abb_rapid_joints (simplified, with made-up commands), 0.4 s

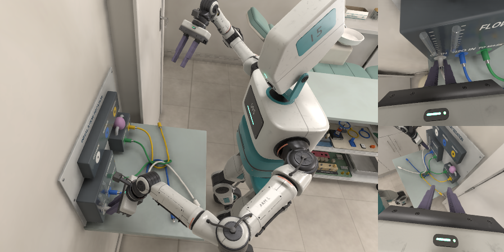R joints 77 78 -31 115 -68 93 -2, 411 -287 374, 45 46 -77, 72 -69 1, 40. L joints 80 42 -92 84 -122 56 46, 663 234 61, 56 -4 -83, -12 -99 -3, 16. Torso joints 360. Base. Camera 482 648 996, -11 -66 -74, -99 6 10
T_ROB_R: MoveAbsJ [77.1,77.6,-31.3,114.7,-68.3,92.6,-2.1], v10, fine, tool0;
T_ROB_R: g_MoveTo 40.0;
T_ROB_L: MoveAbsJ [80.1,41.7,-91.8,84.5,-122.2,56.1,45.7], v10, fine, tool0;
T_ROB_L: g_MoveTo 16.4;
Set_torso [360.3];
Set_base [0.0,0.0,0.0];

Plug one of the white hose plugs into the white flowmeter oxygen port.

T_ROB_R: MoveAbsJ [77.2,77.7,-31.2,114.8,-68.2,92.7,-1.9], v20, fine, tool0;
T_ROB_L: MoveAbsJ [81.4,42.7,-93.5,86.4,-122.1,56.2,46.5], v20, fine, tool0;
T_ROB_L: g_MoveTo 0.0;
Set_base [0.9,-0.1,-0.1];
